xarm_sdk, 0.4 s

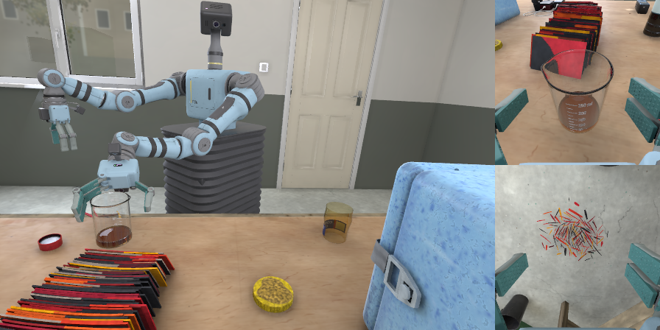R 553 -212 82, 0 0 -100, 0 100 0, 120. L 630 334 59, 51 76 -40, 83 -56 -1, 120. Camera 838 848 332, -75 -59 -30, -63 77 5
right.set_servo_cartesian([553.1, -211.9, 82.3, -180.0, 0.0, 180.0])
right.set_gripper_position(850)
left.set_servo_cartesian([630.2, 334.4, 58.7, -179.1, -66.3, 55.0])
left.set_gripper_position(850)

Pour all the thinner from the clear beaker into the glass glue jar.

right.set_servo_cartesian([553.0, -212.1, 81.9, -180.0, -0.1, 180.0])
left.set_servo_cartesian([639.9, 347.9, 50.6, -179.6, -66.1, 55.0])
left.set_gripper_position(673)
